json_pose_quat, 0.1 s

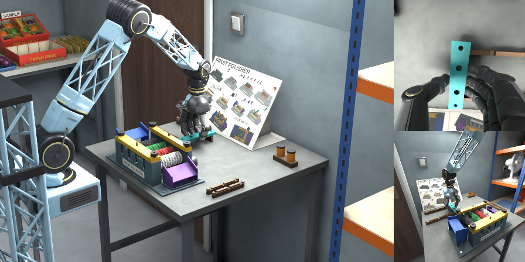R 732 72 46, -1 0 -100, 4 100 0, 31, tips 0 -32 175, 30 25 177, 0 23 178, -30 22 178. Base. Camera -761 -1801 1104, 57 72 -40, 78 -62 0
{"arm": {"position": [0.732, 0.072, 0.046], "rotation": [0.003, -0.020, -1.000, 0.001], "gripper": 0.031, "thumb": [0.000, -0.032, 0.175], "index": [0.030, 0.025, 0.177], "middle": [0.000, 0.023, 0.178], "ring": [-0.030, 0.022, 0.178]}, "base": [0.000, 0.000, 0.000]}

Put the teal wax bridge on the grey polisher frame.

{"arm": {"position": [0.732, 0.072, 0.050], "gripper": 0.017, "thumb": [0.000, -0.021, 0.172], "index": [0.030, 0.021, 0.176], "middle": [0.000, 0.017, 0.176], "ring": [-0.030, 0.015, 0.176]}}
